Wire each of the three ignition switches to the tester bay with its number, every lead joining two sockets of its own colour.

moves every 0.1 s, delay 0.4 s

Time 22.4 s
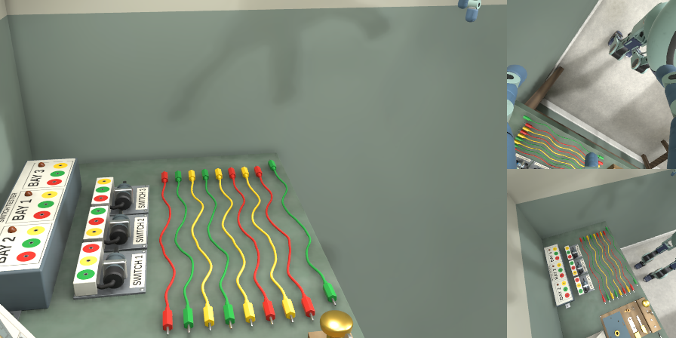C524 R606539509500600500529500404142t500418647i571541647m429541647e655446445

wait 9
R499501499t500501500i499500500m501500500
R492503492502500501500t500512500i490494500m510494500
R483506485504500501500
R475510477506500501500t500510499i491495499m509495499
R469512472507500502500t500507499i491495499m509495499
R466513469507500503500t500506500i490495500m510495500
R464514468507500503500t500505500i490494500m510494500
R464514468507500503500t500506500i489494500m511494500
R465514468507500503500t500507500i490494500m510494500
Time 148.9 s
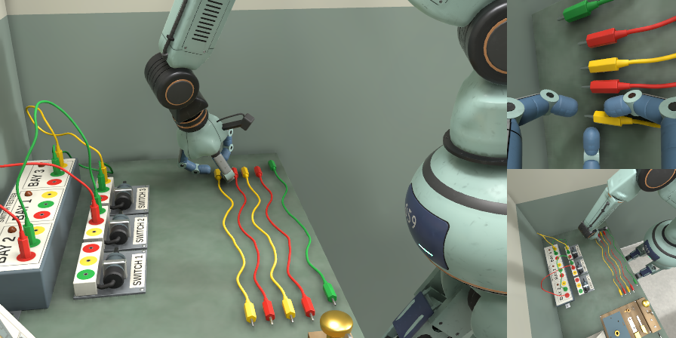C524 R483616503522585548464553423024t500480632i518510632m482510632e512488463

R496501496500483500500t500501500i497499499m503498499
R497500496500482500500t500499501i501501502m499501501
R499500496500483500500
R500501496500485500500t500500501m498501501
R500501496500488500500t500498501i502501501m497501501
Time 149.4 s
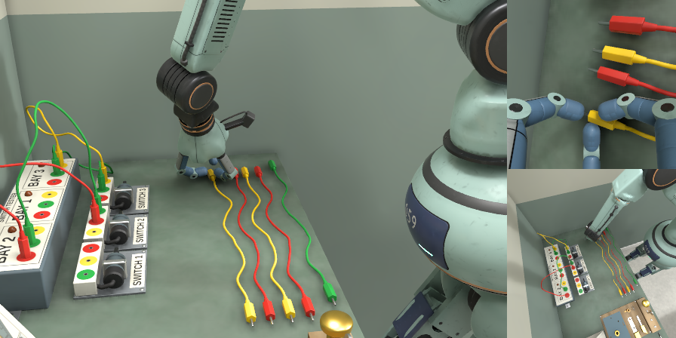C524 R480616501507585552489553416018t500482631i515508631m486508631e514485461

R502500493i502501500
R503500490500498501500
R502501493
hold
hold
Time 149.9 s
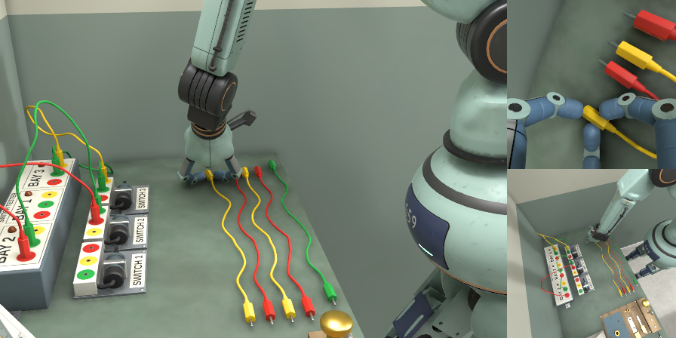C524 R479616499493585552513553416021t500481633i516509633m484509632e515483459

hold
R500501499500499499500t500506500i496498500m504498500
R501502497500498499500
Ri496498500m505498500
Rt500499500i496498500m505498500
R500503500i496498500m504498500
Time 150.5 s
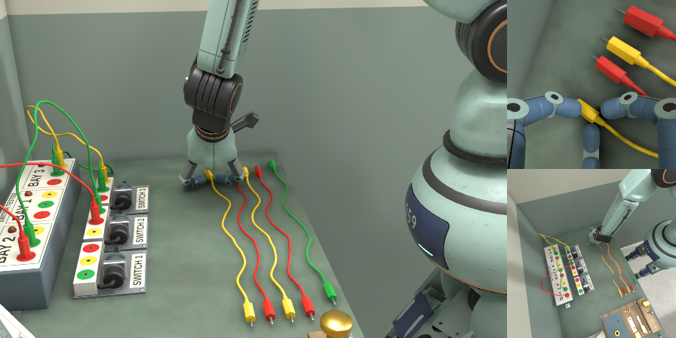C524 R480616496492585552513553416023t500480633i517509632m483509632e515482458

Ri496498500m501500500
R500503501i496497500
Ri496497500m499501500
R500499501t500501500i498499499m503499499
R500494501t500504499i496498497m506497497
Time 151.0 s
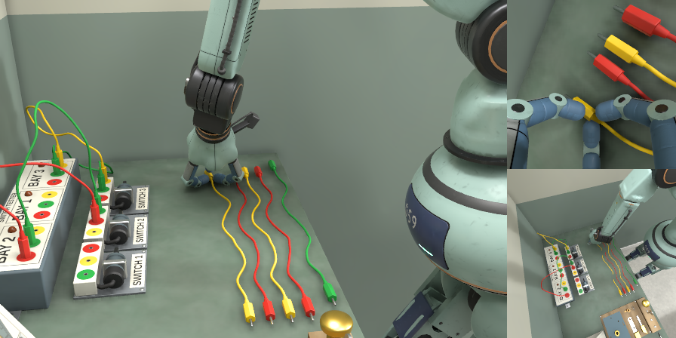C524 R480617495491585552515553417012t500483632i511506633m489506633e515482458

R500486501i497499496
R501480500t500504498i495498496m506497496
R501485500t500503499i494497496m507497496
Rt500503499i493497496
R499500501500500500500m508497495
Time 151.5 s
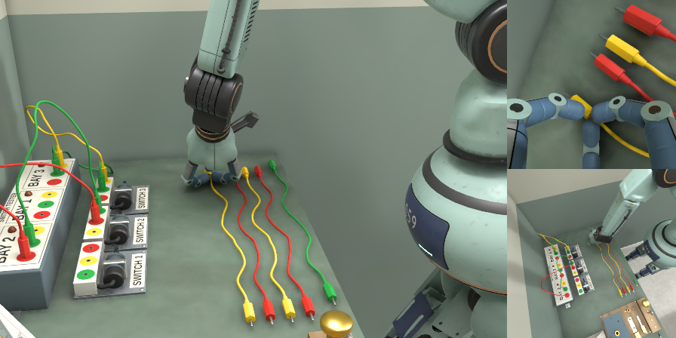C524 R480615496491585552515553416007t500485631i508504632m490505632e517480458

Rt500502499i492497495m508497495
R500500500t500502499
R496497500499500500500
R486490500495502501500t500502500i491497494m509497495
R475483501490504501500
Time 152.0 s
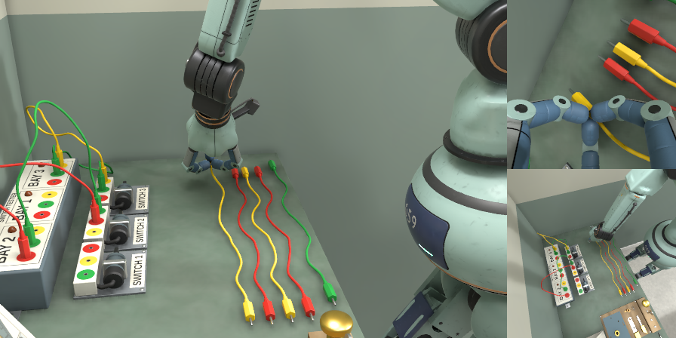C524 R480610496491585552515553416004t500488630i508503633m491504632e519477458

R464476502487506501500
R457471502485507502500t500501500
R454469501483507502500
R455470500483507502500t500502499i489497493m510497493
R455470500483507502500i489496493
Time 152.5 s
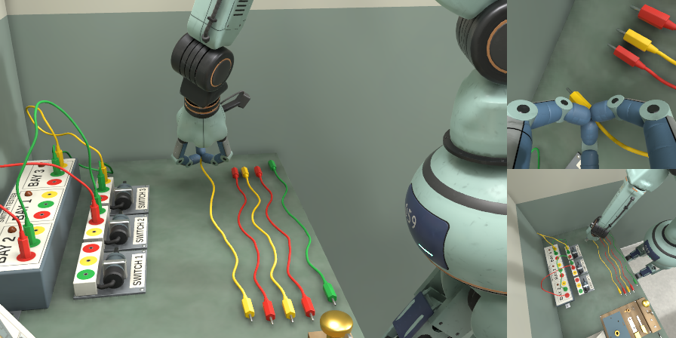C524 R472605496493590544511544411002t500490629i508502633m491503633e522475460

R458471498483507502500t500503499i488496492m512496492
R463475492482507502500
R473482483483507502500t500503499
R486490470484507502500t500503499i488496491
R498498459484507502500
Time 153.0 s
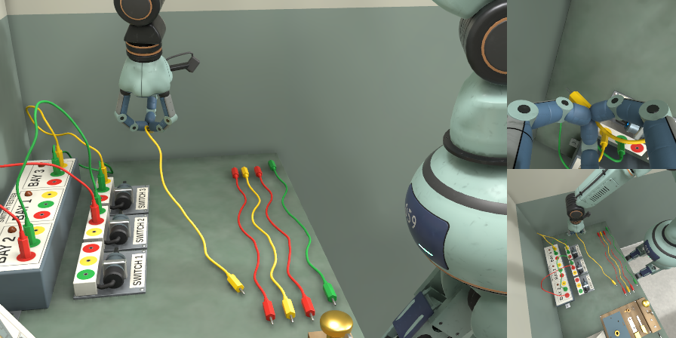C524 R447588494494599515497515401002t500491629i508502633m491502633e520479467

R505503451484507502500
R507506448483507502500
R506507447483507502500
R504508448484507501500
R503509448484507501500
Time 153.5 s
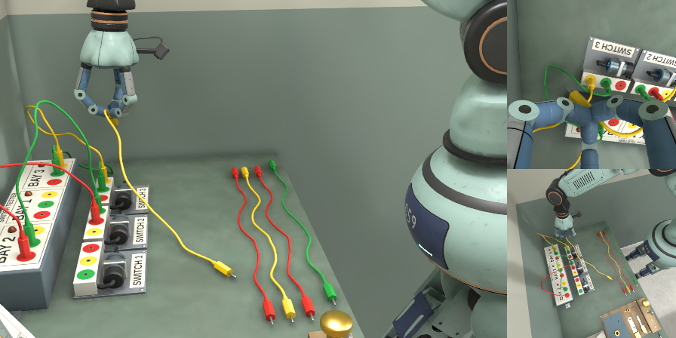C524 R438582478492599485484484403001t500491630i508502633m492502633e518480467

R503510450484506502500
R502513455486506502500
R502519463488505501500
R502525478493503500500
R501526489496501500500i488496492m511496492
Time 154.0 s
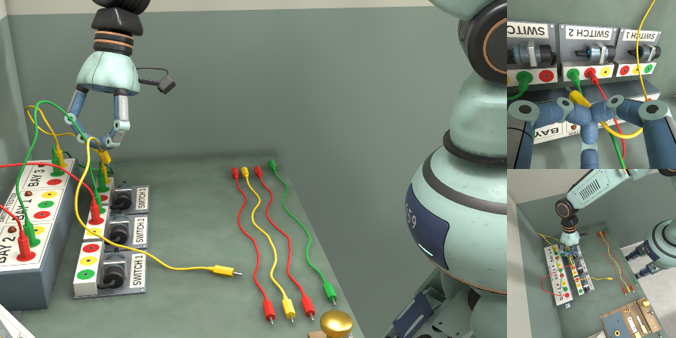C524 R441585449486589458472455415001t500491630i508502633m492502633e519478462

R501521496t500501500i490497494m509498494
R501514499
hold
hold
hold
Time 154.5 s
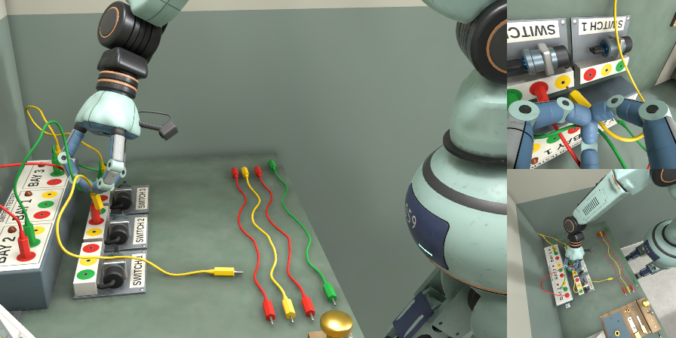C524 R442596434482582445468443425001t500491630i508502633m492502633e514485460

hold
R499501500
R496502499501500501500
R493504498501500502500
R492505498
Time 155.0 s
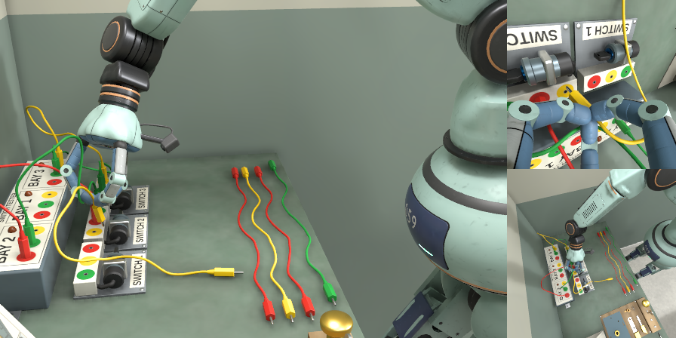C524 R442598434482582445468443425001t500491630i508502634m491502633e513485460

R493505498
R495504498
R497503498
R499503500502500500500
R501502502504500499500
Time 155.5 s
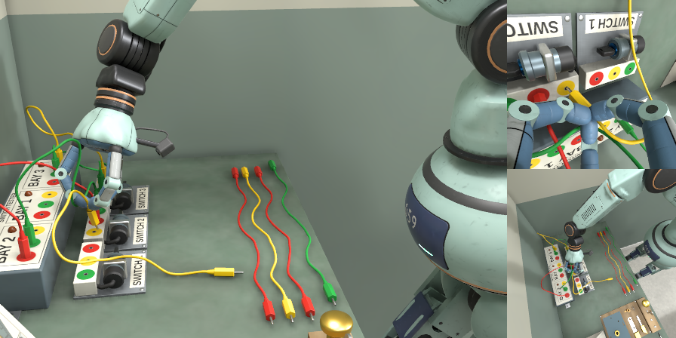C524 R439600434481582446469443424001t500491630i508502634m491502633e512488459

R502502504507500497500t500502500i489496493m510497494
R503502505509500496500t500503499i488496492m511496493
R503502505509500496500t500504498i487495491m512496492
R502503505508500497500m513495490
Rt500504497i486494490
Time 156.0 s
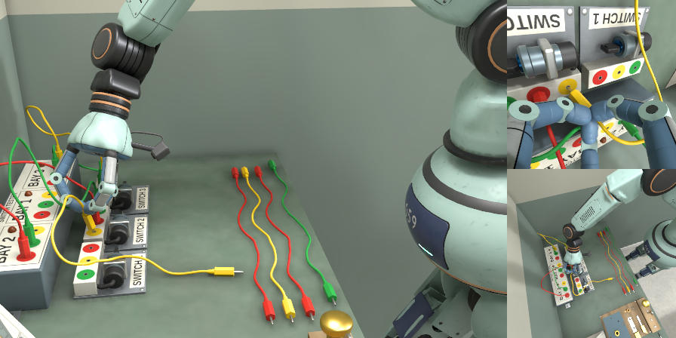C524 R438601434482584450468446422001t500491630i508502634m491502633e512488458

hold
R501503501m513495491
hold
hold
R501508500t500505497i485494489m515494490
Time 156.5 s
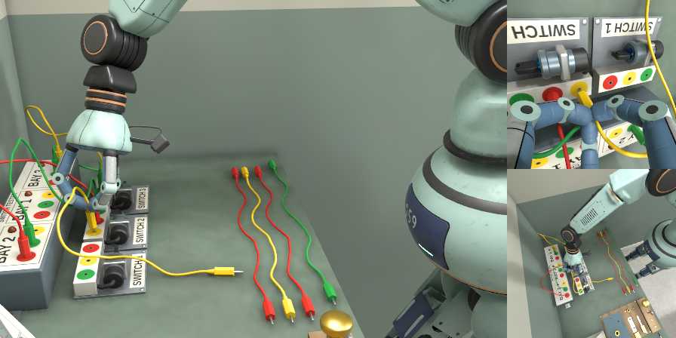C524 R439602436485590460466457416001t500492630i508503634m491502633e512487456

R501512500t500506496i484493488m516494488
R500513499
R501514499
R501514500
R501511500
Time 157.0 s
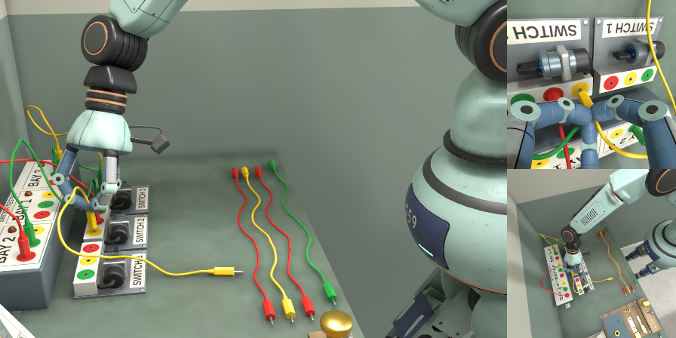C524 R439603436485590460466457416001t500492630i508503634m491502633e512487456

R500511500
R499511500
hold
hold
R499505500t500504498i485493490m514494490
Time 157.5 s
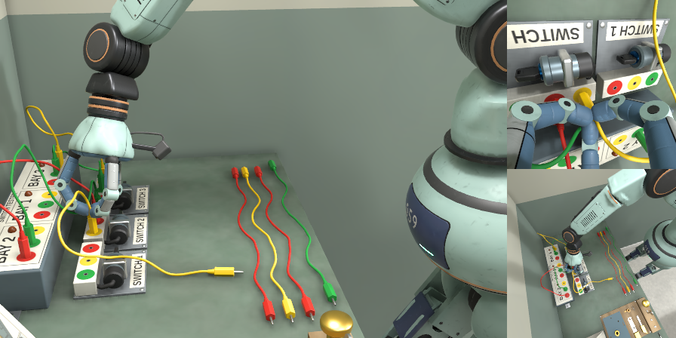C524 R439604436485590460466457416001t500493629i508504633m491503633e511488456

R499500500t500499500i493497495m507498495
R499498500t500493502i502503498m498503498
R499496500t500491502i506505499m495505499
R500490503t500493502i506506499m494506500
R502483507i505505500m495504501
R505473513i502502501
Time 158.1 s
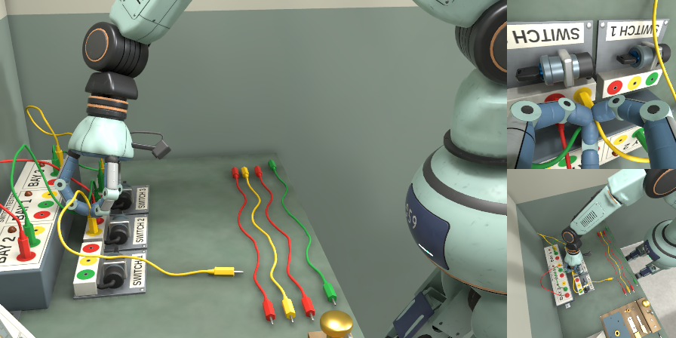C524 R439604436486591460466458416002t500492630i509503633m491503633e511488456

R508466517i500500501m500500501
R509467516m500499500
R510472513
R512468514
R514461517
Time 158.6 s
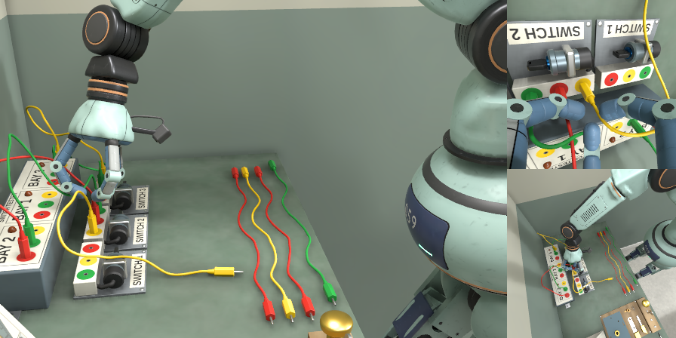C524 R440594440485591460466458416018t500484632i515509632m485509632e517481458

R516457519
R516457518
R515462513500498498500
R515468507501495497500
R514477498502492496500
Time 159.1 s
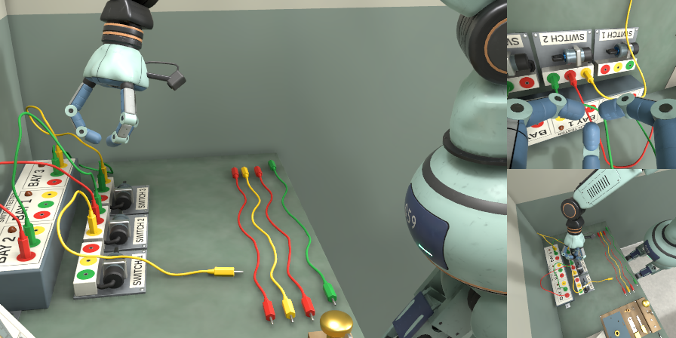C524 R447575449485591460466458416017t500483632i514508633m485508632e528469461

R513485489502489494500
R511493482502486492500
R511499478503484492500
R511507477503484492500
R512514477502485492500
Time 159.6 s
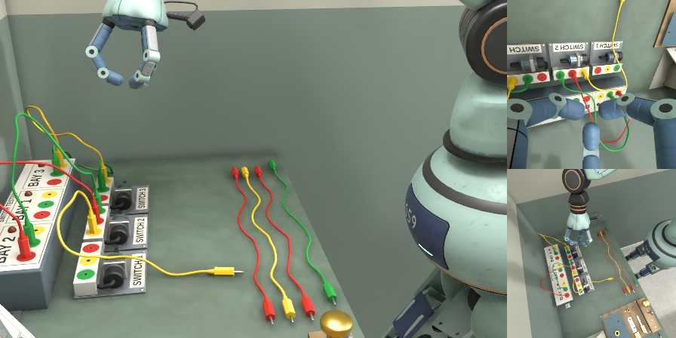C524 R456558453493592461472461412017t500483632i514508633m485508632e536462460

R512522477502484492500
R512527477502484492500
R511529477503485492500
R512530477503485492500
R512529477502485493500
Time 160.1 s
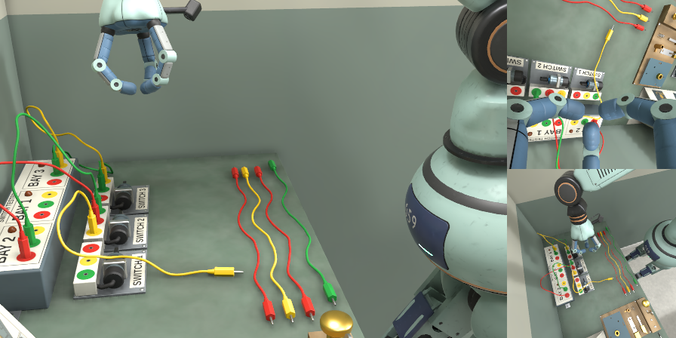C524 R463561441517593468494468405017t500483632i514508633m485508632e530467455

R512530477502484493500
R512531478503485493500
R511533480503487493500
R509534482502488494500
R509535484501489495500
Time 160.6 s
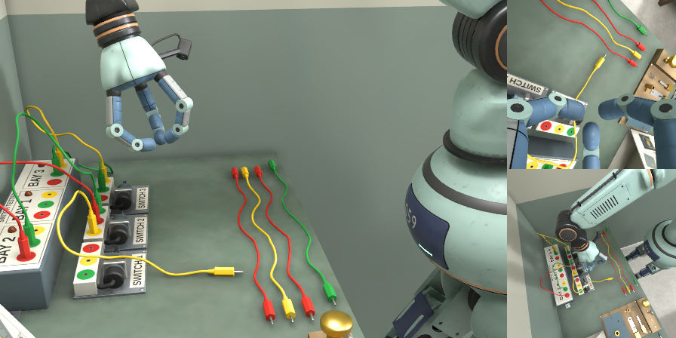C524 R471578428540590482520473406017t500483632i514508633m485508632e520477446

R507529488501492496500
R505523491501494497500
R503513495
hold
hold
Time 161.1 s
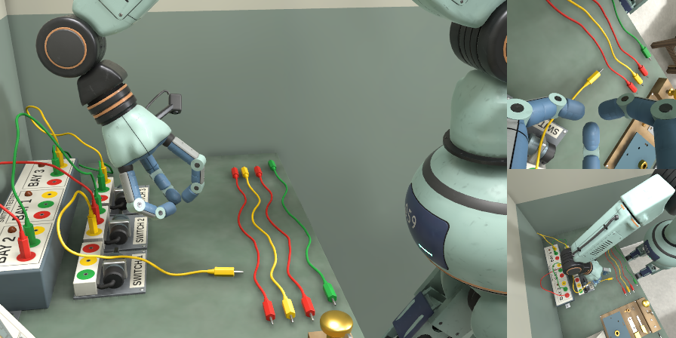C524 R477595420552586495537473411017t500483632i514508633m485508632e512490437

hold
R508510500
R516521500
R521527499
R522528499500499500500
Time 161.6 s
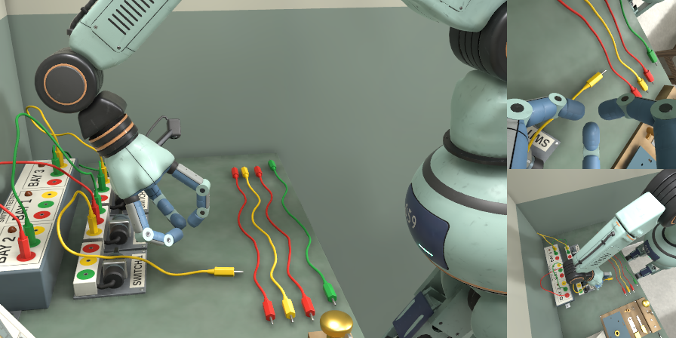C524 R478599418553585498539473412017t500483632i514508633m485508632e510492435

R516524500
R508518500
R503513500
R501508500
R500504500
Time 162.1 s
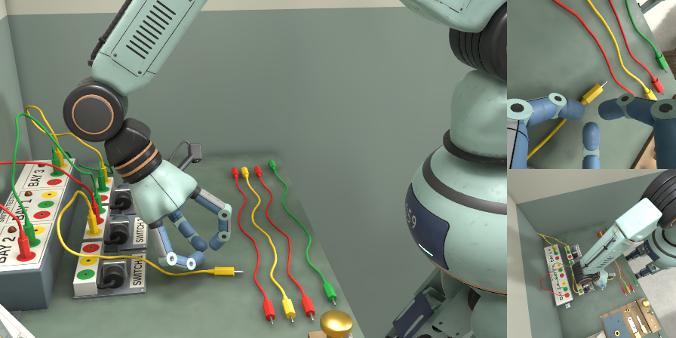C524 R487611418553585498540473412017t500483632i514508633m485508632e510495434

hold
hold
Rt500504500i496497500m504498500
hold
Rt500504500i495497500m504498500
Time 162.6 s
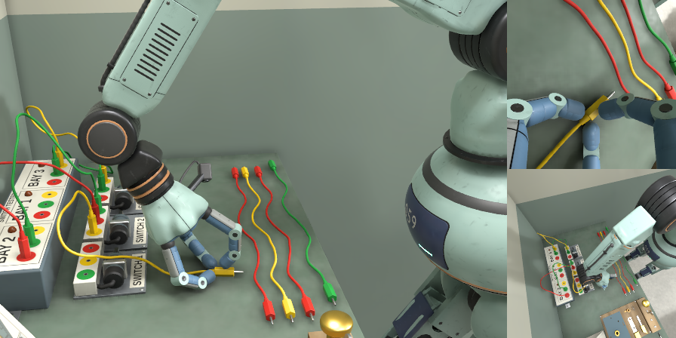C524 R488616418553585498540473412017t500484632i514508633m485508632e508497434

Rt500504500i500501500m504498500
Rt500501499i497499498m503498498
Rt500502497i495497496m505497495
Rt500503497m505496495
R500502500t500504497
Rm506496495
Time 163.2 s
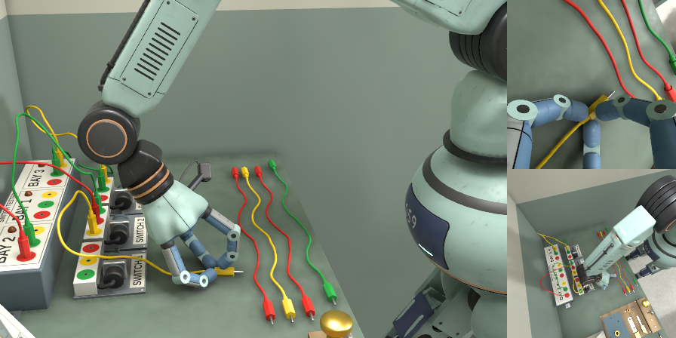C524 R488616418553585498540473412010t500487633i511507632m489507633e508497434

Rt500505496i498498500
R500500500t500506496i497498501m507495495
R500496500t500506495i497498500m508494493
R500489500i498499501m507494494
R500481500t500505496i500500502m506495495
R500482500t500502500i497499499m504498498
